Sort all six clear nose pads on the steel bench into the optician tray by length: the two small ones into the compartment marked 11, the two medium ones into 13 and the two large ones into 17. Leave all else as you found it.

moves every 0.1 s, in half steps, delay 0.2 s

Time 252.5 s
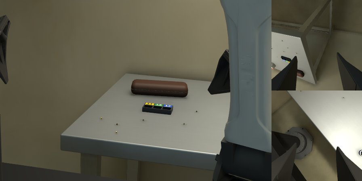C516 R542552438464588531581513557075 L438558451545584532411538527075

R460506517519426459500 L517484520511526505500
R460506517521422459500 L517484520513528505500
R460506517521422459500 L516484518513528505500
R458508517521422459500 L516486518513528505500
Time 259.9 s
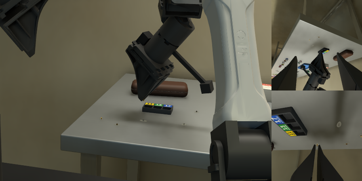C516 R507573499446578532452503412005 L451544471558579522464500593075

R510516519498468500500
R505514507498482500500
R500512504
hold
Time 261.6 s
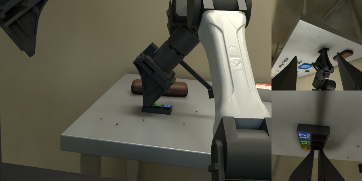C516 R510580505439578516477502403008 L451544471558579522464500593075

R498488500
R498476498500498500500
R490468487500492500500
R481466474500486500504
R466472450500484500500
R453478427500482500500
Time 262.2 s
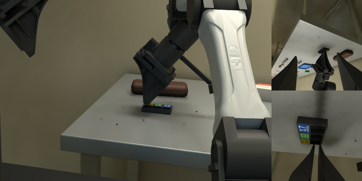C516 R509577504439578514480502402008 L451544471558579522464500593075

R443488412500482498500
R441498411502480498500
R450508417502480498500
R459514430502482498500
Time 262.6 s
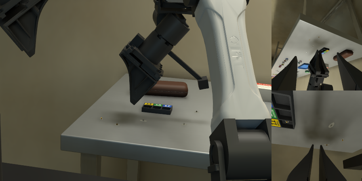C516 R500574490439579507491501400012 L451544471558579522464500593075

R474520451502484498500
R484522470502488498500
R494520485
R498514496502496500500
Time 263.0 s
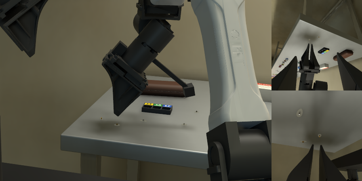C516 R493577478439579500502501400012 L451544471558579522464500593075

hold
hold
hold
R502510504
R503518506500498500500
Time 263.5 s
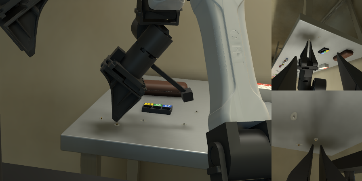C516 R493579477439580499504502400012 L451544471558579522464500593075

R500520504
R500516502
hold
R498506502
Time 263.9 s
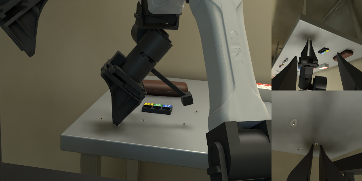C516 R493582477440580498505501400012 L451544471558579522464500593075

hold
hold
R502506504502500500497
R504508503
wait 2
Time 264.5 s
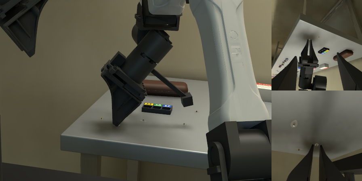C516 R493582478439579499505502400008 L451544471558579522464500593075

R506508501500500496497
hold
hold
R506496501
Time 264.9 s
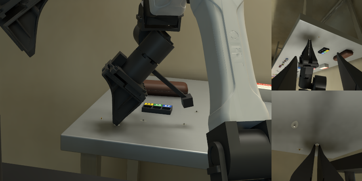C516 R493582478438578498505502400005 L451544471558579522464500593075

R506486503502500496500
R514474512502506496509
R523466527502512498500
R540468549500516500509
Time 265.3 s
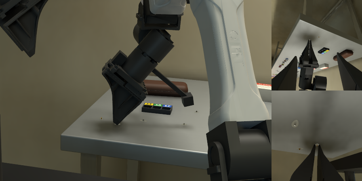C516 R493581478439579498504501400005 L451544471558579522464500593075

R559474569500518502509
R570488578500520502509
R572496578498518502509
R565502571498518502509
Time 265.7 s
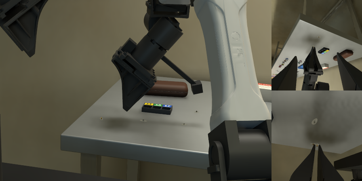C516 R500575486439579505496502400006 L451544471558579522464500593075

R556506560498518502509
R540510544498516502509
R525512527498512502509
R514512512498508502509
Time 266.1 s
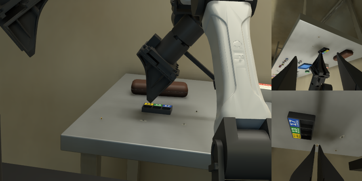C516 R512575500439578513483503401006 L451544471558579522464500593075

R505510505498504502509
R500506502
R498504500500500500509
hold
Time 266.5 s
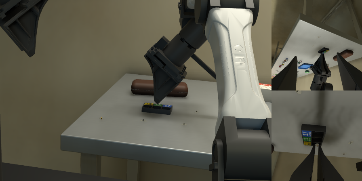C516 R516577504440578516478502403006 L451544471558579522464500593075

hold
R498506500
R498510500
R500512500
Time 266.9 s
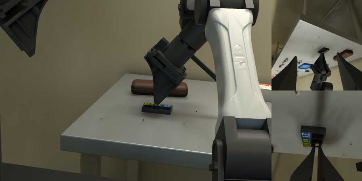C516 R516577504440578515478502402006 L451544471558579522464500593075

R500512502
R500510502
R500508502500500500510
R498506500500500500503
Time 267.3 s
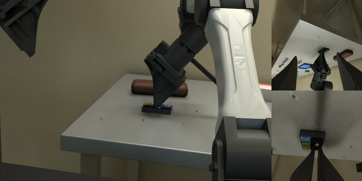C516 R516579504440578515478502402006 L451544471558579522464500593075

hold
R500504500
hold
hold
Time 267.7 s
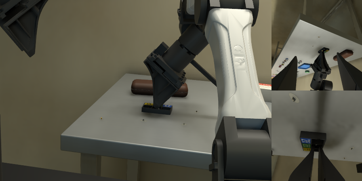C516 R516580504440578516478502402008 L451544471558579522464500593075

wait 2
R498490502
R498480498500502500500
R493474489500504500500
R487474473500508500504
R476480455500510498500
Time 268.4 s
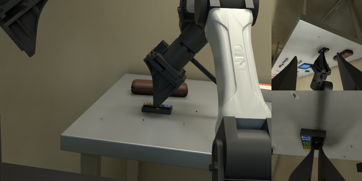C516 R515578504440578516477502403008 L451544471558579522464500593075

R468488439500512498500
R466498436500512498500
R469506441500512498500
R477514457500510498500
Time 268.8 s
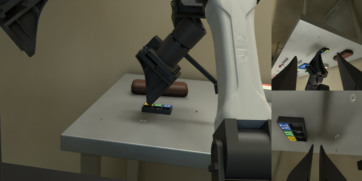C516 R510575495441578519472502404012 L451544471558579522464500593075

R487518473502508500500
R494518487
R498512496
hold
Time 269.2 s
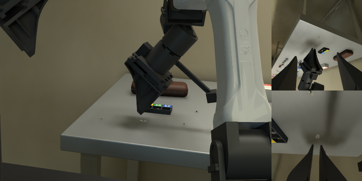C516 R506578487442579522466502406012 L451544471558579522464500593075

hold
hold
R502508502
R504516502
R504518502
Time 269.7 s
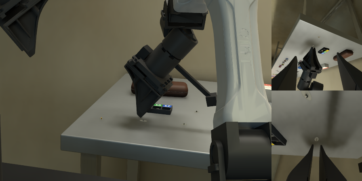C516 R506579487442578523466502406012 L451544471558579522464500593075

R502516502
R500512502
R500508502
hold
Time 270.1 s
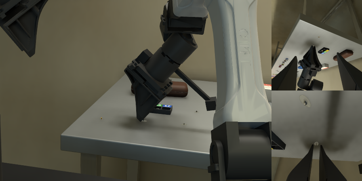C516 R506581487442578523466502406012 L451544471558579522464500593075

hold
R504506502500500498497
R504508502
hold
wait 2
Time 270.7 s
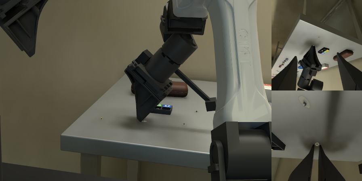C516 R507582487442578523466502406009 L451544471558579522464500593075

hold
hold
R504508502500500498500
hold
R504508502500500498497
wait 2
R504506500
R502506502
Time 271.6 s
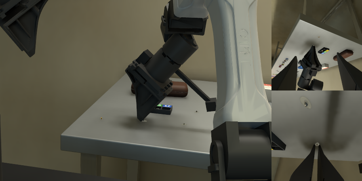C516 R506581487442578523466502406006 L451544471558579522464500593075

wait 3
R504494500
R504484502500504498500
R509474507500516498500
R514468516502532500500
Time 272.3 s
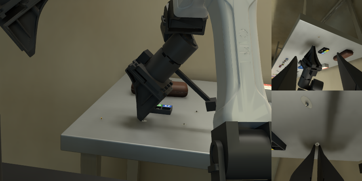C516 R506581487442578522466502406006 L451544471558579522464500593075

R526470533502540500500
R536476546502544502500
R543482553502544502500
R545490555502544502500
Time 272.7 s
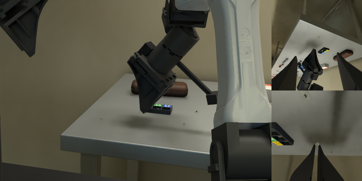C516 R509577490446578531451502413006 L451544471558579522464500593075

R542498549502544502500
R535502542502544502500
R528506531502538502500
R519510522502530502500
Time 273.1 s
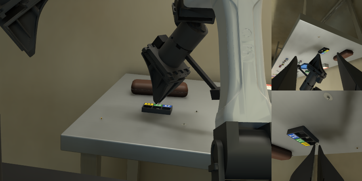C516 R517574499456577546429502430006 L451544471558579522464500593075

R510510513500518500500
R507510505
R504506502500504500500
hold
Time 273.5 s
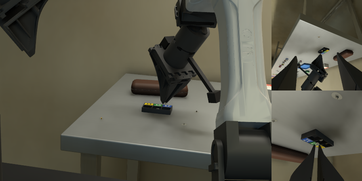C516 R520575503466577554417502445006 L451544471558579522464500593075

hold
hold
R503504506
R503506510
R503508510
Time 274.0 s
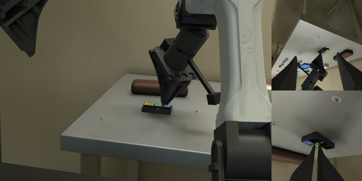C516 R521576503466577555416501446006 L451544471558579522464500593075

R503508508
R500506504
R500506504
R502506502
